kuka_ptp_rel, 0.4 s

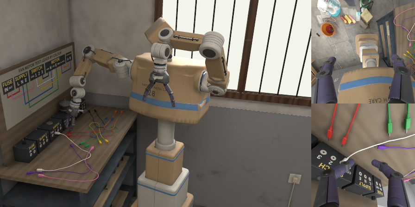R joints 64 112 -109 119 -30 -21 28, 170 -592 96, 27 -18 -95, 52 85 -1, 40, tips 0 -29 146, 0 28 146. L joints 141 5 -92 99 -84 51 -84, 275 69 452, 0 0 -100, 0 -100 0, 126, tips 0 75 146, 0 -74 147. Torso joints 634. Base. Camera 1459 610 981, -84 -39 -38, -44 90 3

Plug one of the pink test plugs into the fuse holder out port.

R: PTP_REL {A1 -4.18, A2 0.47, A3 -0.13, A4 -4.38, A5 6.49, A6 17.51, A7 -40.60}
R: GRIP(40.1)
L: PTP_REL {A1 -0.21, A2 0.04, A3 -0.03, A4 0.12, A5 0.10, A6 -0.20, A7 0.11}
SET_torso({t1 1.1})
